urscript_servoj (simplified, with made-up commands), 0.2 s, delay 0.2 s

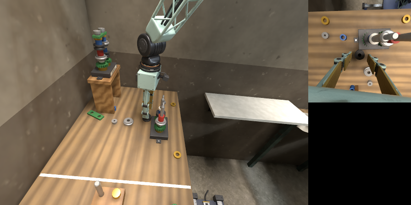R joints -15 44 99 0 38 144, 804 209 69, -1 0 -100, -78 62 0, 67. Torso joints 143. Base. Camera 301 462 566, 68 -39 -62, -44 -89 8
servoj([-0.2640, 0.7712, 1.7225, -0.0009, 0.6568, 2.5083])
rq_move(158)
set_torso([0.143])
set_base([0.000, 0.000, 0.0000])

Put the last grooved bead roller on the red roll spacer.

servoj([-0.2647, 0.7942, 1.7336, 0.0007, 0.6167, 2.5072])
set_base([0.000, 0.000, 0.0002])
